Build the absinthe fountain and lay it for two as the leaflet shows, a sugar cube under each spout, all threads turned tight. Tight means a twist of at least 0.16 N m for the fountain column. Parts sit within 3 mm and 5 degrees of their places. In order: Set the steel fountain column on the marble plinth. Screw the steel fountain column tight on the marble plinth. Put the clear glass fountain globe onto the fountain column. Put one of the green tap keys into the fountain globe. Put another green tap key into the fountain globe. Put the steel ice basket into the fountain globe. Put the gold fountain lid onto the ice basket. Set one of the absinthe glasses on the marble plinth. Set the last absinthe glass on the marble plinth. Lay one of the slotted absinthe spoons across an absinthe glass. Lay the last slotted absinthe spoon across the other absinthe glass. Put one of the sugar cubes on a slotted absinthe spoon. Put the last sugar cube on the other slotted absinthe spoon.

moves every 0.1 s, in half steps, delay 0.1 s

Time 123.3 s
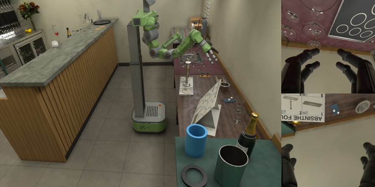C532 R638649593565571473538500593126t519413639i518587639m482587638r482413638e555657648 L644701808573568507490500600041t518529647i518471647m482471647r482529647e531689785

L501496400500508504500
L501498400500508504500
L501504400498510504500
L503512402498512502500
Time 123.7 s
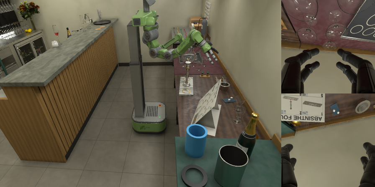C532 R638649593565571473538500593126t519413639i518587639m482587638r482413638e555657648 L645700786571570503496499600042t518529647i518471647m482471647r482529647e530688784

L505520404498514500500
L507526404498516500500
L511532407500516500500
L513538409500518498500
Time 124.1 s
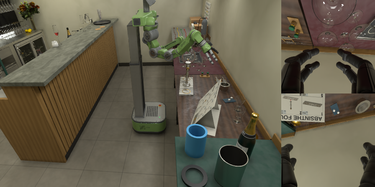C532 R638649593565571473538500593126t519413639i518587639m482587638r482413638e555657648 L647705764570571496506500600042t518529647i518471647m482471647r482529647e532689783

L514542411498520498500
L514544413498520498500
L516548415498520496500
L516552417498522496500
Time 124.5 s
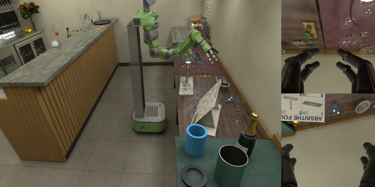C532 R638649592565571473538500593126t519413639i518587639m482587638r482413638e555657648 L650715744570570487519500598042t518529647i518471647m482471647r482529647e536690781

L516552425498522496500
L515548433498520494500
L513540445498516496500
L510532459498512496500
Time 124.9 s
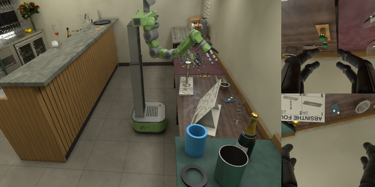C532 R638649592565571474538500593126t519413639i518587639m482587638r482413638e555657648 L654726728569568476533500594042t518529647i518471647m482471647r482529647e541692777

L505516480498508498500
L500506494
L500498502
hold
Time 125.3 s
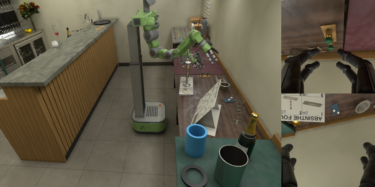C532 R638649592565571474538500593126t519413639i518587639m482587638r482413638e555657648 L655729723569567472538500593042t518529647i518471647m482471647r482529647e543692776

hold
hold
L498498504
L498498506
hold
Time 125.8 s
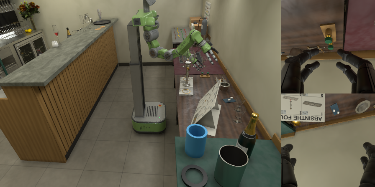C532 R638650592565571474538500593126t519413639i518587639m482587638r482413638e555657648 L655729724569567472538500593042t518529647i518471647m482471647r482529647e543692776

hold
hold
L508514498
L518530495500502500500
L524540493
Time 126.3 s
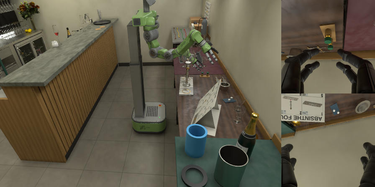C532 R638649593565571474538500593126t519413639i518587639m482587638r482413638e555657648 L656730724569567472538500593042t518529647i518471647m482471647r482529647e544692776

L526542491
L524540491
L518532493
L508518498
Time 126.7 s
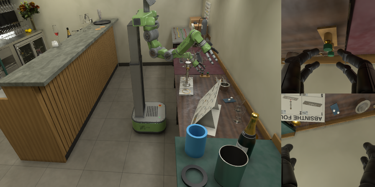C532 R639650592565571474538500593126t519413639i518587639m482587638r482413638e555657648 L662739721568567472538500592042t518529647i518471647m482471647r482529647e549692773

hold
hold
hold
hold
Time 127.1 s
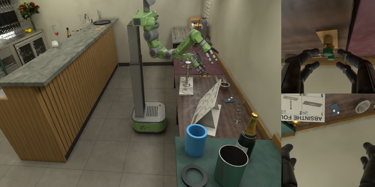C532 R638649592565571474538500593126t519413639i518587639m482587638r482413638e555657648 L663742721568567472538500592042t518529647i518471647m482471647r482529647e551692772

Lt500495500i500505500m500505500r500495500
hold
Lt500495500i500505500m500505500r500495500
Lt500495500i500505500m500505500r500495500
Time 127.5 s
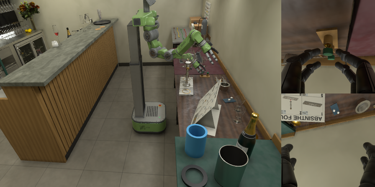C532 R638650592565571474538500593126t519413639i518587639m482587638r482413638e555657648 L663742721568567472538500592033t518525647i518475647m482475647r482525647e551692772

Lt500495500i500505500m500505500r500495500
Lt500495500i500505500m500505500r500495500
Lt500495500i500505500m500505500r500495500
Lt500495500i500505500m500505500r500495500
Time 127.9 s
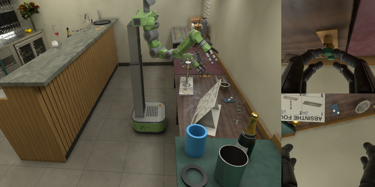C532 R638649592565571474538500593126t519413639i518587639m482587638r482413638e555657648 L663742721568567472538500592022t518519647i518480647m482480647r482520647e551692772

Lt500500499i500501500m500505500r500495500
Lt500501500m500505500r500495500
Li500500499m500505500r500495500
Lm500505500r500495500
